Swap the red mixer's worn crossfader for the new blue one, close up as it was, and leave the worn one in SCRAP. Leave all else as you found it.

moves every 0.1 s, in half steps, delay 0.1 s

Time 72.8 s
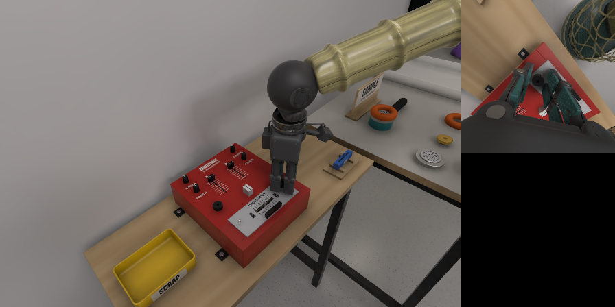C541 R524617360500600500462500407030e640527372

R500498500500608500500
R500500500500610500500e485452462
R500500500500610500500e482450460
R500498500500612500500e478446454
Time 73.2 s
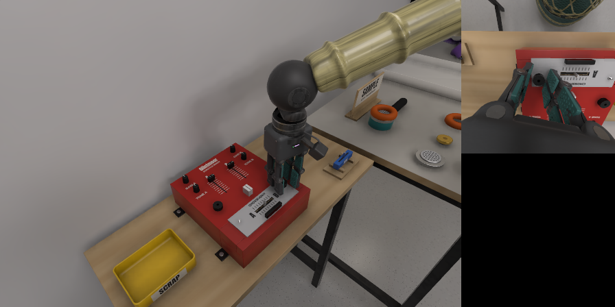C541 R524617360500600500411500455030e637516365

R500498500502612500500e473442447
R498498500502612500500
R498498500500616500500e462436436
R500498500500592500479
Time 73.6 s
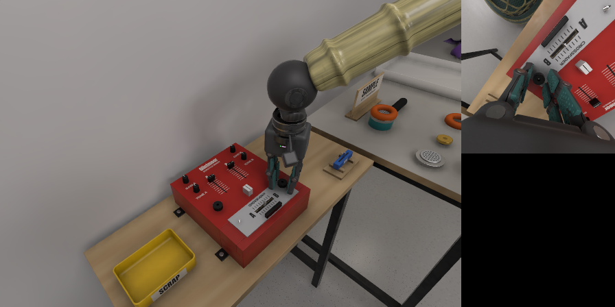C541 R524617360500600500412500547030e631503353

R500500500500544500500
R500500500
hold
R500500500500472500500e516518522
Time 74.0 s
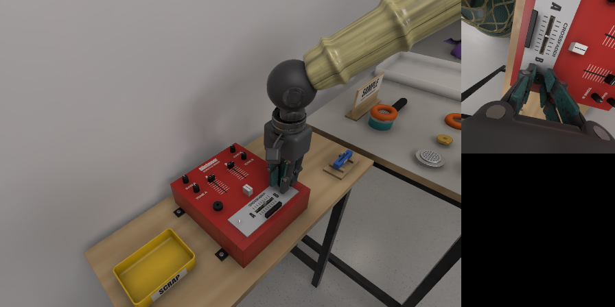C541 R524617360500600500431500572019e626497346

R500500498500424500500e533546551
R500500498500392500500
R500500498500386500500e536566562
R500500496500386500500
